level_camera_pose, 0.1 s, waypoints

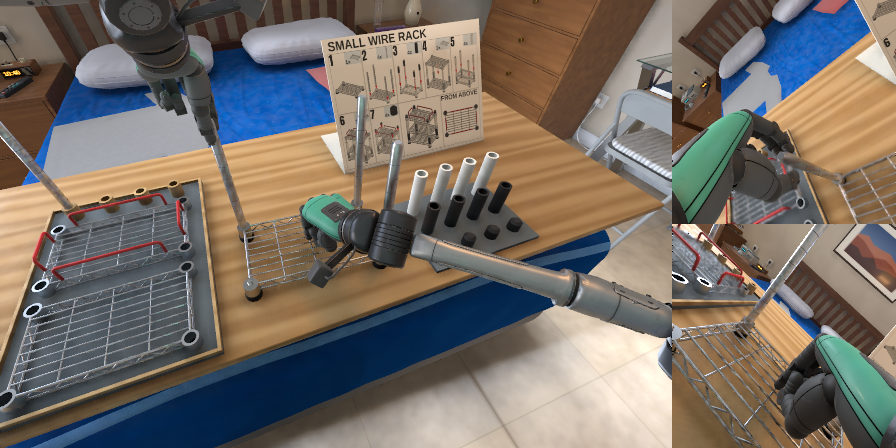R -53 450 389, -25 92 31, -59 -40 70, 0, tips 21 44 80, 17 51 125, 6 44 74, -10 40 66, -22 38 60. L -193 241 420, 0 100 0, 35 0 -94, 21, tips 16 -29 125, 24 -65 126, 7 -65 126, -10 -40 65, -22 -39 59. Base. Head 6 39. Camera 684, -1 73 68, 100 1 0
R487613347475592531441460570000t500500500i500500500m500500500r500500500l500500500 L452560355500600500535500406021t500500500i500500500m500500500r500500500l500500500 B500500500 E500500

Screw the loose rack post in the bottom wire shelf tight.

R487617347477593529440463571000i499500500 L452561356500600499534499406020i500501500r500500501l500500501 E497499
